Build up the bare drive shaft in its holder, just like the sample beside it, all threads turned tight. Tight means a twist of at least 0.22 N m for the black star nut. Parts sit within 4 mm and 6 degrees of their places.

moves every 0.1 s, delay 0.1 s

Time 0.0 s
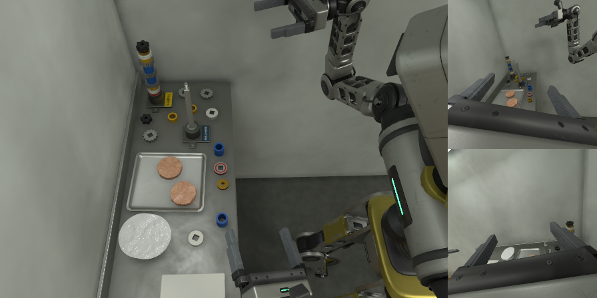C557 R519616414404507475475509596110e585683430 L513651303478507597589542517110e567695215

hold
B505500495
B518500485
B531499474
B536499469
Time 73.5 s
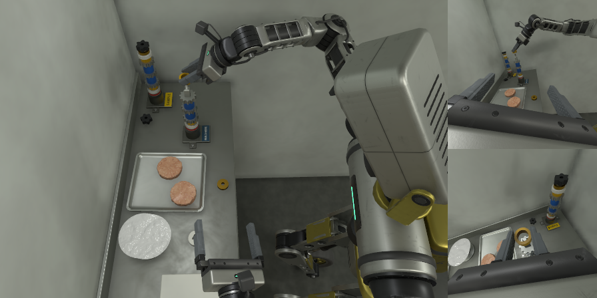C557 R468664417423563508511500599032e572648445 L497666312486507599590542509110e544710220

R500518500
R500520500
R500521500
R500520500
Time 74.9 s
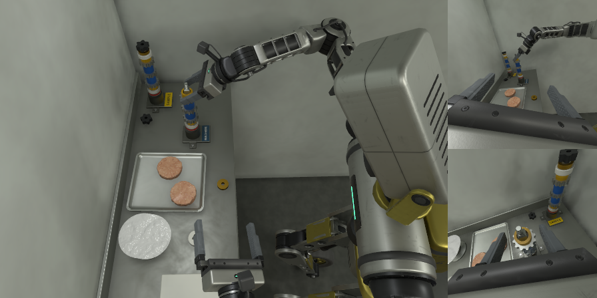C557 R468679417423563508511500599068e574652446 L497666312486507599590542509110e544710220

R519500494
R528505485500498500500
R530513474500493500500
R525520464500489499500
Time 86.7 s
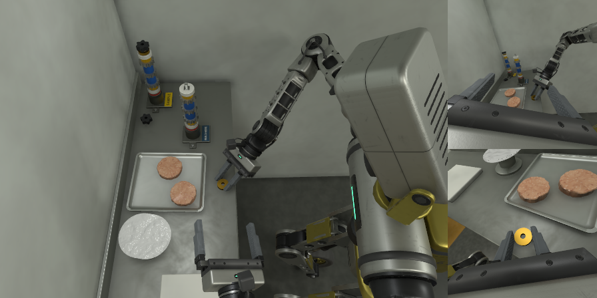C557 R495729366441567454439500579035e568664444 L497666312486507599590542509110e544710220

R499498500500500500490
R499485502500500500490
R498470504500501500500
R496459512500505500500
R493454520500510500500
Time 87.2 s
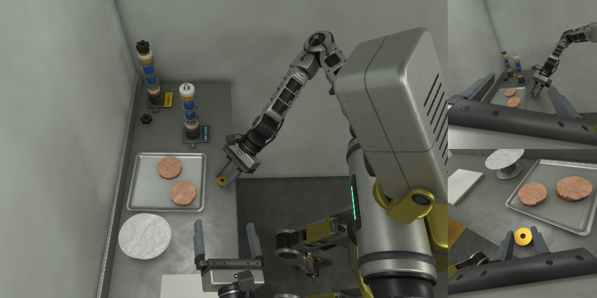C557 R494723367441567455439500580035e570661445 L497666312486507599590542509110e544710220

R490453526500513500500
R489455529500514500500
R488456531500515500500
R488456532500516500500
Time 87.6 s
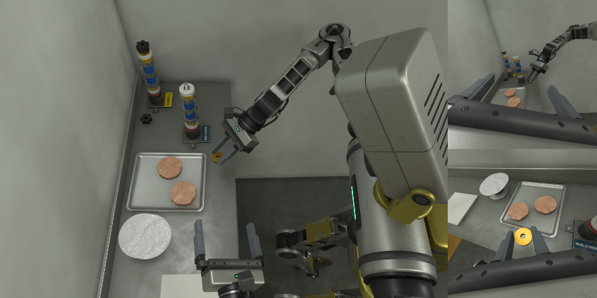C557 R490703378434567466455500589035e578656446 L497666312487507599590542509110e544710220

R488456532500516501500
R488457533500516501500
R488457534500516500500
R488458534500516500500
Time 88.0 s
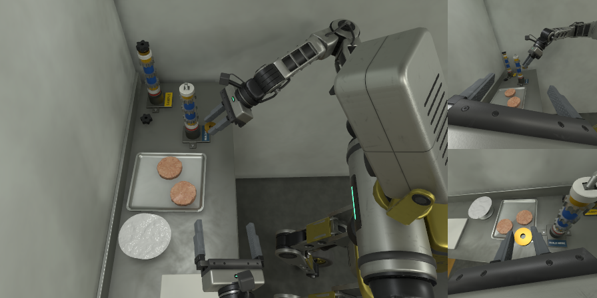C557 R485684392427566483477500597035e582653446 L497666312486507599590542509110e544710220

R487461537501514500500
R487466539501512500500e496491499
R488477536500508500500
R490488530500504501500
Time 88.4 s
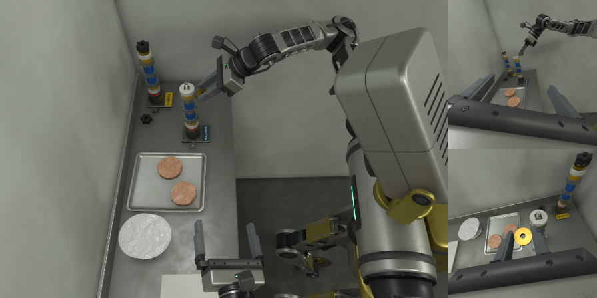C557 R481668406426567497496500600035e580650446 L497666312486507599590542509110e544710220

R494496518
R498499506500501500500
hold
hold
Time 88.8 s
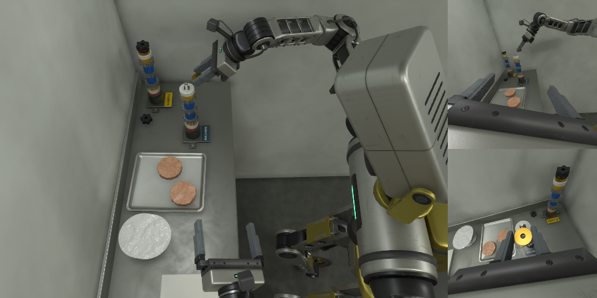C557 R477663417425566501502500600035e580650446 L497666312486507599590542509110e544710220

hold
hold
R489501500
R479502500
R478504500
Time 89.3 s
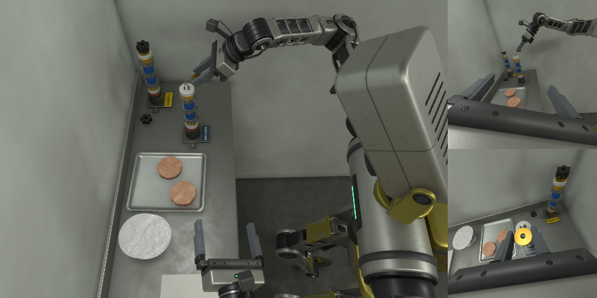C557 R476664417426567501502500600035e578649446 L497666312486507599590542509110e544710220

R484505500
R492507500
R497509500
R500512500
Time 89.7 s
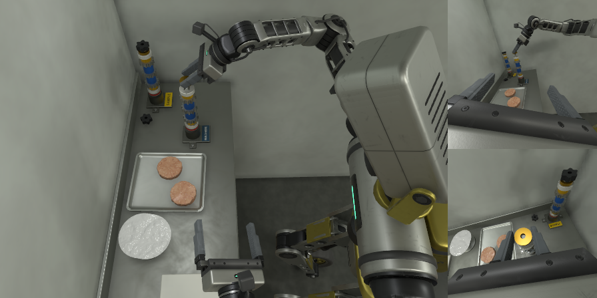C557 R468666417426567502502500600035e572649445 L497666312486507599590542509110e544710220

R501515500
R500510500
R500503500
hold
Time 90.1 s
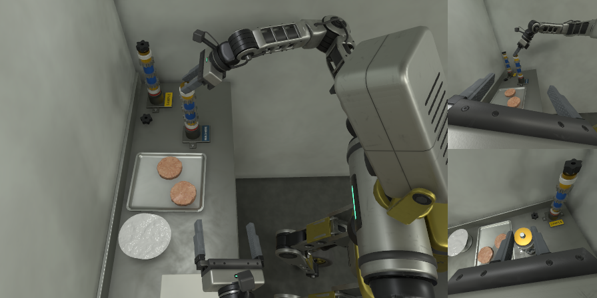C557 R468671417426567502502500600035e573650445 L497666312486507599590542509110e544710220

hold
R500500500500500500536
hold
hold
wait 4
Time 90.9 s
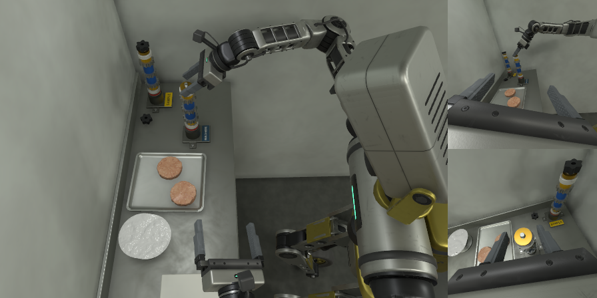C557 R468671417425567502502500600071e573650445 L497666312486507599590542509110e544710220

hold
R502500500
R515499498
R528498497
R534502499500499501500
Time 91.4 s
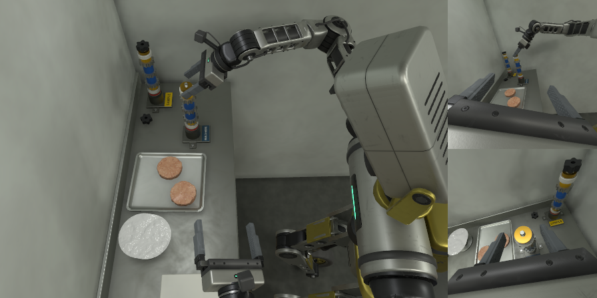C557 R471671416426567501502500600071e576650446 L497666312486507599590541509110e544710220

R532509504500498501500
R521520516500497501500
R508529528500496501500e527510499
R496533535500496501500e516508499
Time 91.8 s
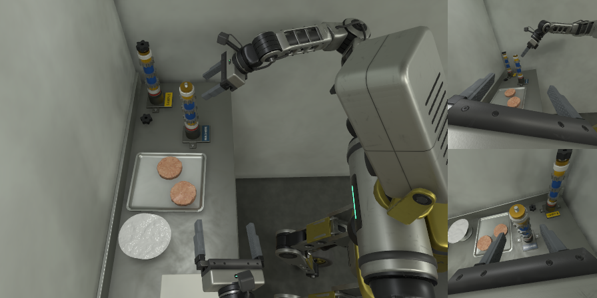C557 R483674418424566500500500600071e590653446 L497666312487507599590542509110e544710220

R488534537500495502500e505504499
R482536534500495502500e494500501
R477537530500495502500
R471537524500495503500
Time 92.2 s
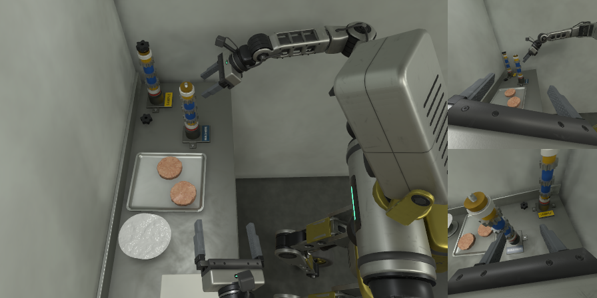C557 R479690434423564494492500600071e593656446 L497666312486507599590542509110e543710220

R467536518500495503500e465501501
R462534510500495502500e457500498 Le501498500
R458532502500495502500
R454527494500495502500
